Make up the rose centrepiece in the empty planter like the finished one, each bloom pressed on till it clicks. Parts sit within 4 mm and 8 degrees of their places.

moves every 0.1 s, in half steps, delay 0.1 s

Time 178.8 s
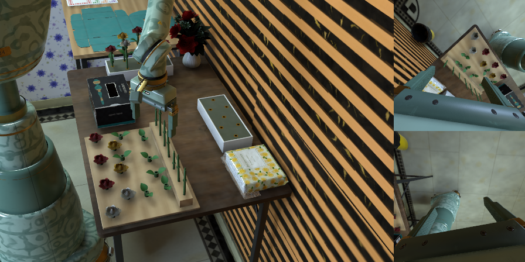C539 R341692438500600500417500444110e272622453 L478683485500600500419500559110e477598552

R499498502e494518493 Le506514507
Re495520492 Le508516507
Re495522492 L500498500e508518507
Re495522492 Le508518507
Re496522492 Le508518507
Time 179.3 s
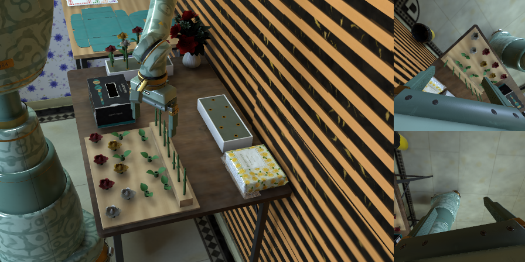C539 R341692438500600500417500444110e271627451 L478683486500600500419500559110e479603554

Re496522492 Le507518505
Re496520492 Le507518505
Re496520492 Le507518505
R499498502e497520490 Le507518505
Re497524490 Le507520505
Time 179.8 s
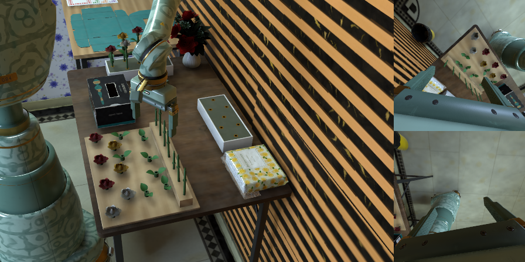C539 R341692437500600500417500444110e270633449 L478683486500600500419500559110e481607555

Re499526491 Le507522505
Re499524491 Le505522504
Re499522491 L498500499e506520502
Re499520491 Le506520502
R500502500e501518492 Le504516501
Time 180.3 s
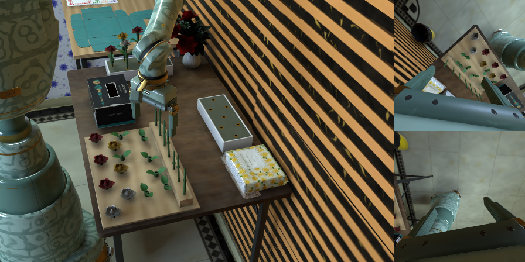C539 R341692438500600500417500444110e269639446 L478683486501600500419500559110e482613557

Re500514494 Le504512501
L499500502
Re501506498 Le502506501
hold
R499502502 L500502500
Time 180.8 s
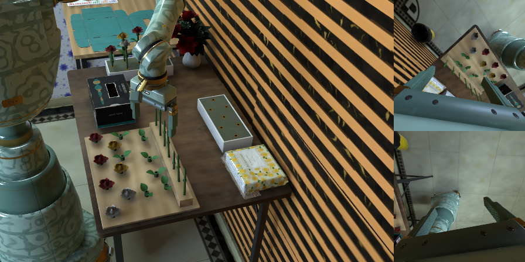C539 R341692437500600500417500444110e269642445 L478683486500600500419500559110e483616557

hold
hold
hold
L512510502500486500460
L522520504500472500460
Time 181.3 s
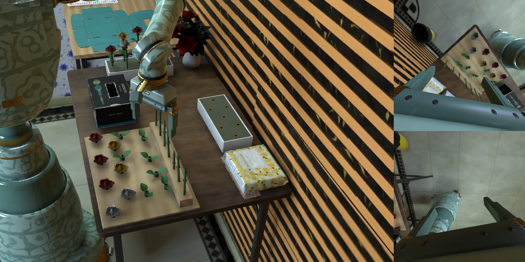C539 R341692438500600500417500444110e269642445 L478683486500600500419500559110e483616557

L526526505500466500460
L524530505500466500460
L522534504500464500460
L520534503500464500486
L518534503500464500500
